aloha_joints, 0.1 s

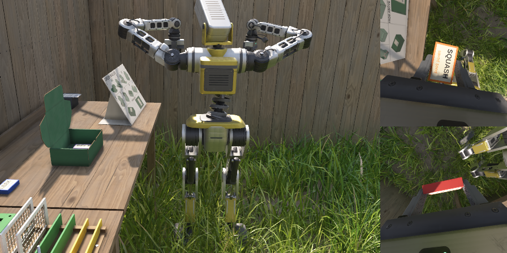R joints 128 61 -98 125 -60 100 1, 311 -220 1111, 0 0 -100, -91 42 0, 78. L joints 145 58 -117 125 124 -92 61, 311 220 1111, 0 0 -100, 0 -100 0, 48. Torso joints 409. Base. Camera -1784 161 1483, 94 -2 -35, -1 -100 2
[2.523, 1.010, -2.041, 2.190, 2.163, -1.607, 1.071, 0.44, 2.232, 1.056, -1.703, 2.189, -1.046, 1.740, 0.015, 0.71, 0.409, 0.000, 0.000, 0.000]

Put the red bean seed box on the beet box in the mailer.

[2.527, 1.014, -2.040, 2.194, 2.165, -1.608, 1.073, 0.41, 2.235, 1.057, -1.701, 2.193, -1.043, 1.741, 0.019, 0.69, 0.409, -0.017, 0.000, 0.030]
